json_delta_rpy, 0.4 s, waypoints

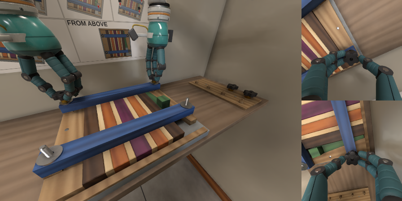R 506 -176 92, 0 4 -100, 100 -8 0, 29, tips 0 -23 145, 12 24 146, -12 21 146. L 478 92 90, 1 -1 -100, 44 90 0, 31, tips 0 25 146, 12 -23 146, -12 -24 147. Base. Head -22 33. Camera 191 -33 210, 78 -31 -55, -37 -93 0

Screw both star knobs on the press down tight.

{"right": {"position": {"x": -0.4, "y": -0.1, "z": 0.2}, "rotation": {"roll": -0.5, "pitch": 1.5, "yaw": -35.5}, "grip": 0.04, "thumb": {"thumb_x": 0.0, "thumb_y": 24.5, "thumb_z": -10.6}, "index": {"index_x": 0.0, "index_y": -21.1, "index_z": -7.5}, "middle": {"middle_x": 0.0, "middle_y": -17.9, "middle_z": -6.3}}, "left": {"position": {"x": -0.5, "y": -0.1, "z": 0.0}, "rotation": {"roll": 0.5, "pitch": -0.2, "yaw": -35.2}, "grip": 0.04, "thumb": {"thumb_x": 0.0, "thumb_y": -34.2, "thumb_z": -16.7}, "index": {"index_x": 0.0, "index_y": 24.7, "index_z": -10.1}, "middle": {"middle_x": 0.0, "middle_y": 26.8, "middle_z": -11.1}}, "base": {"forward": 0.0, "left": 0.1, "turn_left": 0.0}}
